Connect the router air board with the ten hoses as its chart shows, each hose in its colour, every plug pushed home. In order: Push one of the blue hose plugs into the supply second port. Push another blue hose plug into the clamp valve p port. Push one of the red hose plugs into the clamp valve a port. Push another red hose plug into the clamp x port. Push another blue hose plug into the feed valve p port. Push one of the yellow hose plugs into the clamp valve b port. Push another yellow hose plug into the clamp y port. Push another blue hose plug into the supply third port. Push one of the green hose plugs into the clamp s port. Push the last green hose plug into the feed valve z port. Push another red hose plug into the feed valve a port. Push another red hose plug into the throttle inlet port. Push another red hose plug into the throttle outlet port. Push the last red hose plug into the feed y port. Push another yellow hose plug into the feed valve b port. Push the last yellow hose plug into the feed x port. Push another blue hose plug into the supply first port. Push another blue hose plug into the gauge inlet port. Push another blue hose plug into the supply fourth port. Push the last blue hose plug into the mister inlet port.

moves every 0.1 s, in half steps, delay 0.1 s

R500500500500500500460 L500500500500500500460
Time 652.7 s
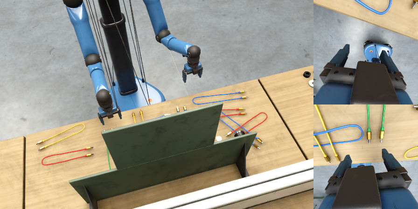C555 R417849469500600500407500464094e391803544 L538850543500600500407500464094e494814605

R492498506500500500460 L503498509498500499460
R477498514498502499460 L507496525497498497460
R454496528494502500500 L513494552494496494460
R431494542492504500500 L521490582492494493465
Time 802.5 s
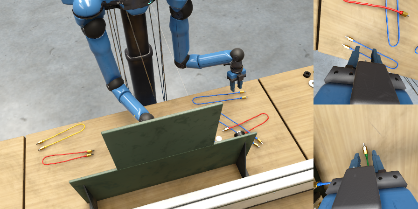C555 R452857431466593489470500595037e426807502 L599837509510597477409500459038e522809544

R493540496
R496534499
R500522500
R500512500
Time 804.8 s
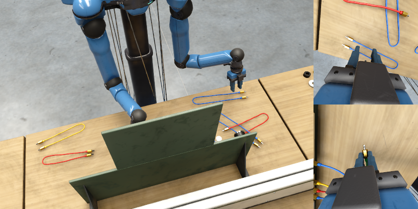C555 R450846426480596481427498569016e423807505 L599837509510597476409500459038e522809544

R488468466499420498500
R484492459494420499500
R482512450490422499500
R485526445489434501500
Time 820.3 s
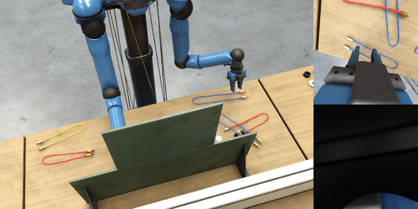C555 R450852384509593465403500475014e424801482 L600837509510597477409500459038e522809544

hold
hold
R500500498
R500500500 L499500498500502500500
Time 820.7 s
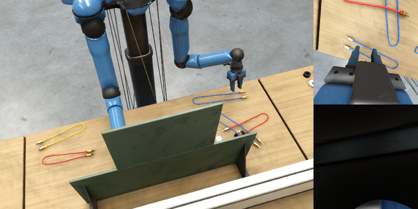C555 R450852384509593465403500475027e424800481 L599837509510597477409500459038e522809544

R499492506 L497504489502512500500
R497482512 L492508475504524501500
R495466521 L485516453506544501500
R492448531 L480522435505564503500
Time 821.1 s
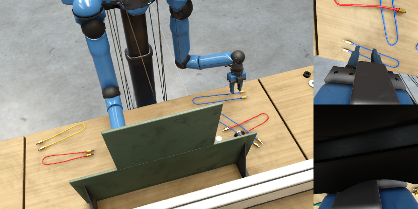C555 R449848386509593465403500475027e424801484 L598839503505597478403500477038e524809543

R491430537 L476524424505574505500
R490416541 L475526419503576505500
R487410544 L476522417499578506500
R482412547500500500511 L475516419496578507500
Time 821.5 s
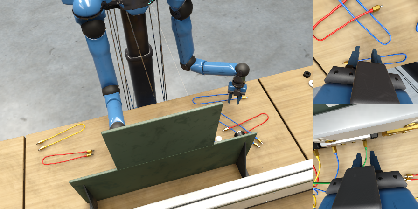C555 R447833394509593464403500475027e423803488 L593844488491598481404497528038e530808539

R462432552502502500500 L475512419492578508500
R439460554504504501500 L475514419490576508500
R415492559504504501500 L475524421485574509500
R395514562506506501500 L475532428485568509500
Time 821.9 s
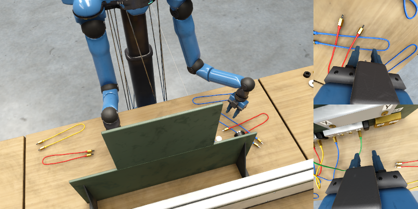C555 R437820405508593465403500476038e420805492 L588848470475596486436495577038e540805529

R389524562506508501500 L482528448488550507500
R387524564504508501500 L490516468491530504500
R387524564504506501500 L497508487494514500500
R387524564506506501500 L499502496
